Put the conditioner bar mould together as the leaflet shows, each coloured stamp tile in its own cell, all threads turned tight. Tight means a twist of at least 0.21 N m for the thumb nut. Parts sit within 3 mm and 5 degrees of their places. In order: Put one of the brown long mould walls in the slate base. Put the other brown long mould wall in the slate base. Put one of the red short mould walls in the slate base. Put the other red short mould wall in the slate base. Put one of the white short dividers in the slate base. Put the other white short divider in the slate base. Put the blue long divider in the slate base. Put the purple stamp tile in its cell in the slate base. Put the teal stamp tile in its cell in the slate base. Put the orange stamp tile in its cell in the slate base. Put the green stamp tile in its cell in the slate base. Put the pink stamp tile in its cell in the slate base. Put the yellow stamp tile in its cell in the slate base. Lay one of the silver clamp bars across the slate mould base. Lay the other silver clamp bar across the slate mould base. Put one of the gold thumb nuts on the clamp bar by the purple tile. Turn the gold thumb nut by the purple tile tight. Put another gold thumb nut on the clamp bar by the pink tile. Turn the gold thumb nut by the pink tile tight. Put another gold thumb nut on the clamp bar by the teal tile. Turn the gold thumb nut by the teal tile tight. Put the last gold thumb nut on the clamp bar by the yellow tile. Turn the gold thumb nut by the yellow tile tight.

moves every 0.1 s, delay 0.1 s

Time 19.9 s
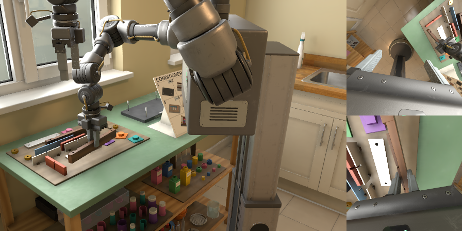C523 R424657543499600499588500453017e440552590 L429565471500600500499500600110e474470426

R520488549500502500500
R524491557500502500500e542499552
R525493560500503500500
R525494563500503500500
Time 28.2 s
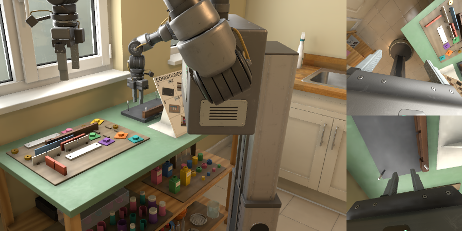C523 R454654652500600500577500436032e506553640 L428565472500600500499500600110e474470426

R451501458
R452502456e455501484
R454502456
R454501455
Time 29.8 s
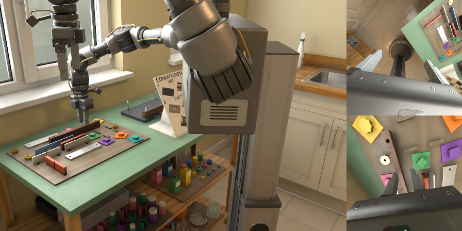C523 R399660597500600500576500435032e452562607 L429565472500600500499500600110e474469426

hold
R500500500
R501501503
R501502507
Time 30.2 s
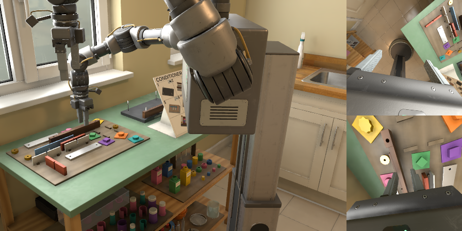C523 R399660597500600500576500435032e452562607 L429565471500600500499500600110e474469426

R502503513500499500500
R502505517
R502505515
R501504510
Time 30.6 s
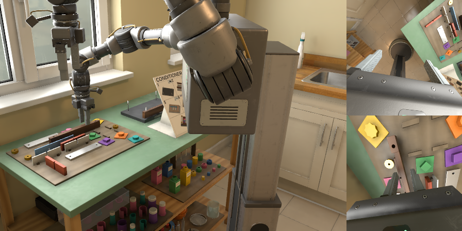C523 R400661602500600500577500436032e453563608 L429565471500600500499500600110e474469426

R501509505e500503499
R501515501e498506496
R500513499500499500500
R500507499
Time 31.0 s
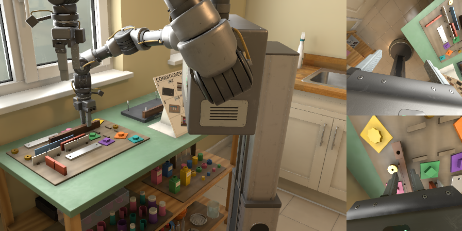C523 R400665605500600500577500436032e453565607 L429565471500600500499500600110e474470426

R500503500
hold
hold
R500500500500500500468
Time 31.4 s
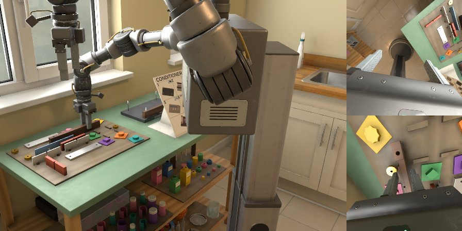C523 R400668605500600500578500437032e453566607 L429565471500600500499500600110e474470426

hold
hold
hold
hold
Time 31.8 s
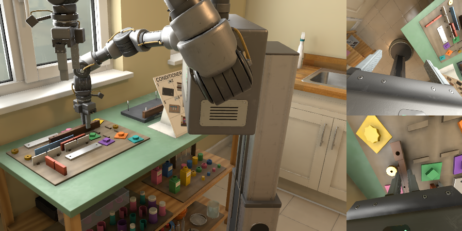C523 R400668605500600500578500437017e453566607 L429565471500600500499500600110e474470426

hold
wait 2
R500494499
R500487500
R501478501500498501500
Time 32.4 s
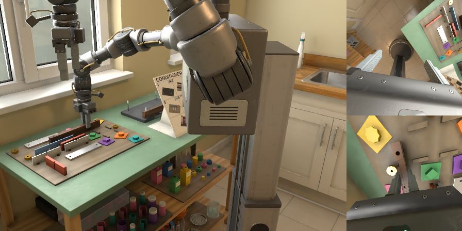C523 R400666605500600500578500437017e453566607 L429565471500600500499500600110e474470426

R504472504500494500500
R509472511500486500500
R514477517500477500500
R518483522500471500500
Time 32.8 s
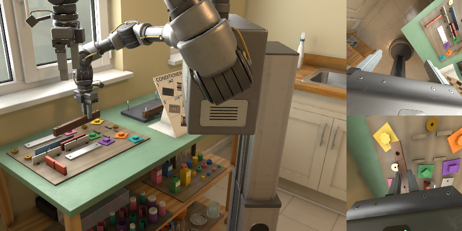C523 R403655608500600501587501450017e456559612 L429565471500600500499500600110e474470426

R520487526500467500500
R521491527499465500500e520486517
R521493527500464500500e519487515
R522494527500464500500e519490515
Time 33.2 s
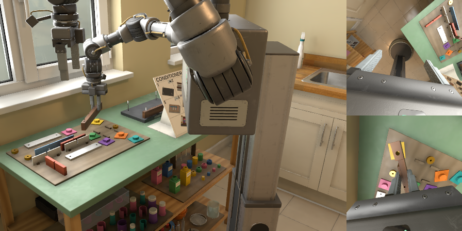C523 R411650620500600500600500500017e464552620 L429565472500600500499500600110e474470426

R521494527500465500500
R522495528500465500500
R521495527500465500500e520498512
R521495528500464500500e520501512
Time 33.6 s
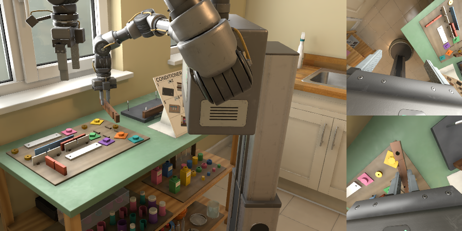C523 R420648632500600500586501551017e473548627 L429565471500600500499500600110e474470426

R522495527500464500500e521501510
R521494527500464500500e519501510
R521494527501464500500e519501508
R521494526501464500500
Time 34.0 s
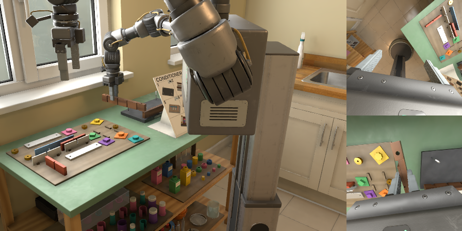C523 R429646645500600500546501589017e482549632 L429565472500600500499500600110e474470426

R522494527500464500500
R521495527500465500500
R521495527500464500500
R521495527500464499500e510504505
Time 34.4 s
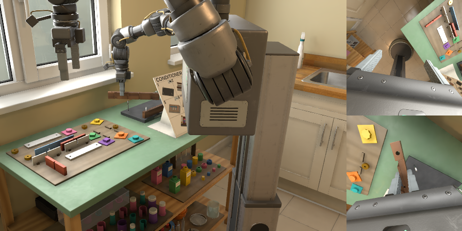C523 R438644657499600500492500600017e489548635 L429565471500600500499500600110e475470426

R521496526500464499500 Le499499500
R521498526501466500500e508503503
R518500524501468500500
R517506520501473499500
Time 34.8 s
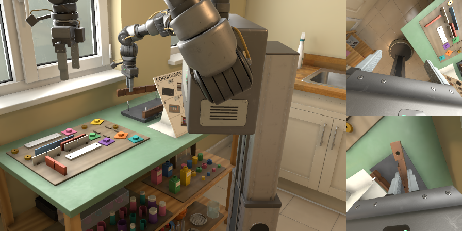C523 R447642669499600500443500582017e493549636 L429565471500600500499500600110e474469426

R511508515500480500500
R507510508500488500500
R503510503500495500500
R501506501
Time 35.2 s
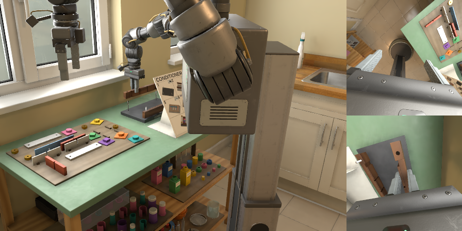C523 R451646675499600499423500564017e493551636 L429565472500600500499500600110e474469426

hold
R500499499501500500500
hold
hold
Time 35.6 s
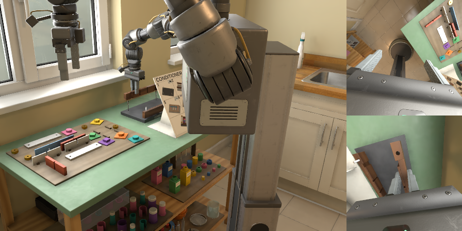C523 R451648675499600500423500564017e493552636 L429565471500600500499500600110e474469426

hold
hold
hold
R499499500
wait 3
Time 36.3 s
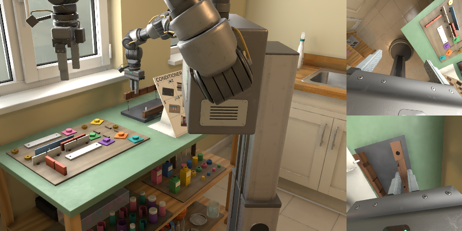C523 R451648675499600500423499564017e492552636 L429565471500600500499500600110e474469426

R501503500500499499500
R502506501500498499500
R501506501
R500504500
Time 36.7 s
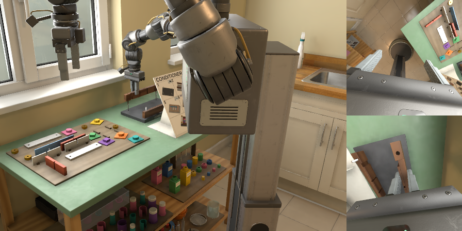C523 R451649676500600500422500562017e491553636 L429565471500600500499500600110e474469426

R500504500
R500504499
hold
hold
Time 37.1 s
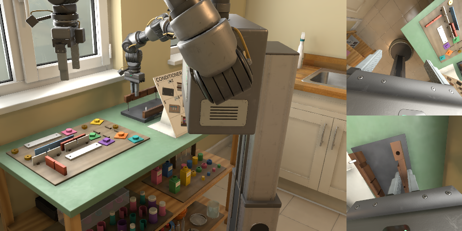C523 R451651675500600500422500563017e491554635 L429565471500600500499500600110e474469426

hold
R500502500
R500505501
R500508500
R500508500
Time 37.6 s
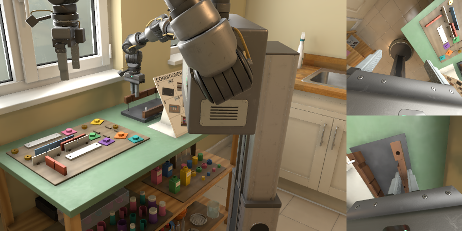C523 R451653676500600500422500563017e490555635 L429565471500600500499500600110e474469426

R500506500
R500504500
R500503500
R500504500500500501500
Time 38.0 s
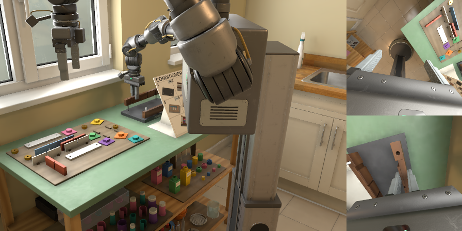C523 R451656676501600500422500563017e489556634 L429565471500600500499500600110e474469426

hold
hold
hold
R500497500
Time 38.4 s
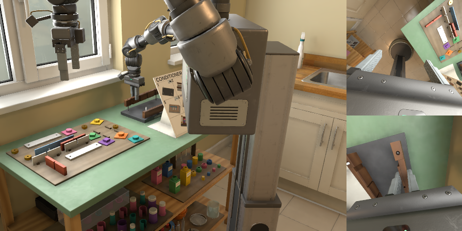C523 R451657676501600501422500563017e489557634 L429565471500600500499500600110e474469426

R500494499
R501496498
R501500497
R500502499
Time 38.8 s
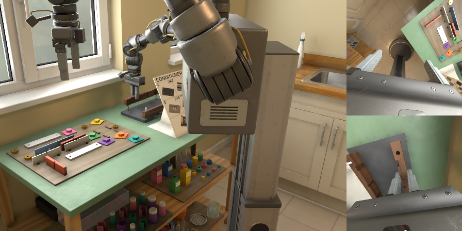C523 R451655675499600500422500563017e490556635 L429565472500600500499500600110e474469426

R500501502
R500500503
R500500503
R500500501
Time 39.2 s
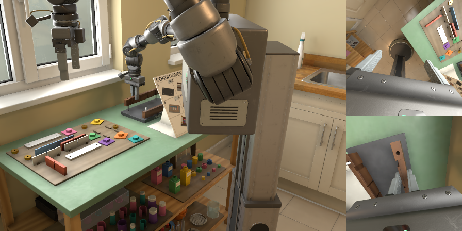C523 R451656676500600499422500563017e489557635 L429565471500600500499500600110e474469426

R500500500
R500501499
R500502499
R500502499
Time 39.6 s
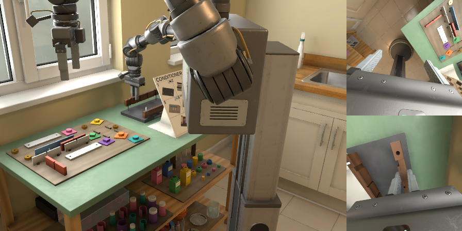C523 R451657676500600500422500563017e489557635 L429565472500600500499500600110e474469426

R500500499
hold
hold
hold
hold
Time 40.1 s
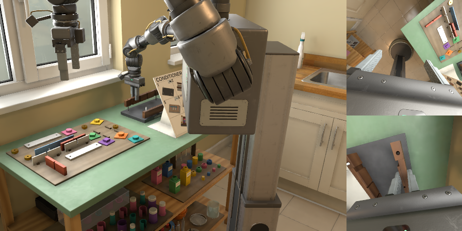C523 R451657675500600500422500563017e489557635 L429565471500600500499500600110e474469426

hold
hold
R501499500
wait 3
R500501500
R500504500
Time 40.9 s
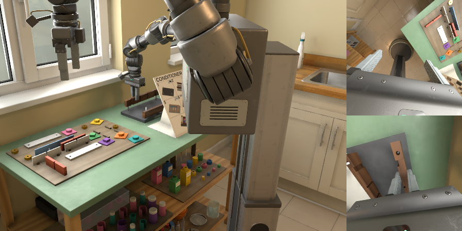C523 R451657676499600500422500563017e490557635 L429565472500600500499500600110e474469426

R500507500
R500509500
R500512500
R500513500
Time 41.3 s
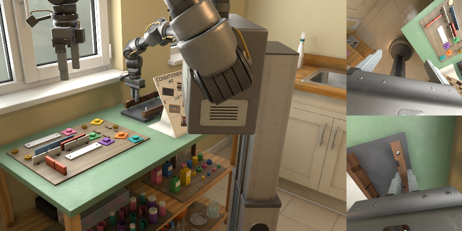C523 R451660676499600500422500563017e488559634 L429565471500600500499500600110e474469426

R500509501
R500504501
R499501501
R499501501
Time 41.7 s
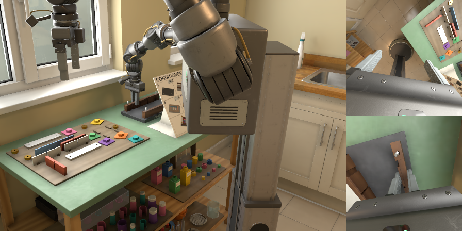C523 R451664676499600499422500563017e487562633 L429565471500600500499500600110e474469426

hold
hold
R499501501500500500510
hold
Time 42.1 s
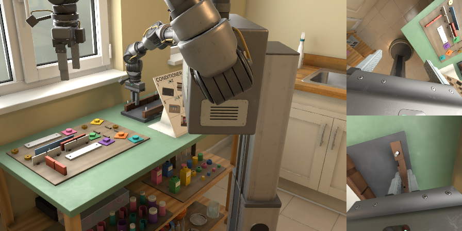C523 R451664676499600499422500563017e486563632 L429565471500600500499500600110e474469426

hold
hold
hold
R501494499
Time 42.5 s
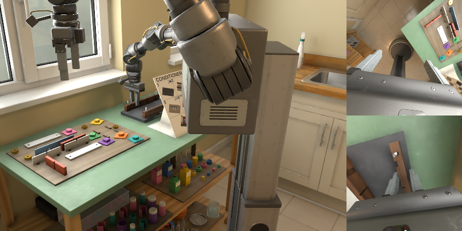C523 R451665676499600499422500563027e486563632 L429565472500600500499500600110e474469426

R501488499
R500480498
R497474493500502499500
R493475482501506499500
